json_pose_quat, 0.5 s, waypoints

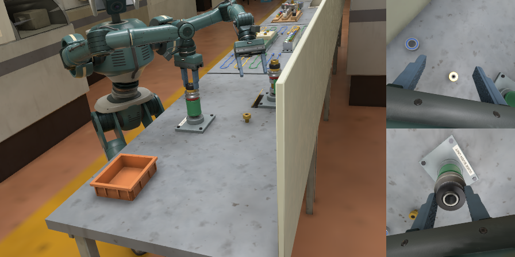R 446 88 172, -1 0 -100, -98 -21 1, 45. L 598 274 204, 53 -30 -79, -50 -87 0, 78. Base. Camera 1579 -593 617, -78 46 -43, 55 83 -11
{"right": {"position": [0.446, 0.088, 0.172], "rotation": [0.005, 0.777, -0.630, -0.003], "gripper": 0.045}, "left": {"position": [0.598, 0.274, 0.204], "rotation": [0.082, 0.914, -0.244, 0.313], "gripper": 0.078}, "base": [0.000, 0.000, 0.000]}

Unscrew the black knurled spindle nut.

{"right": {"position": [0.447, 0.088, 0.172], "rotation": [0.001, 0.993, -0.118, -0.003], "gripper": 0.035}, "left": {"position": [0.598, 0.274, 0.203]}}
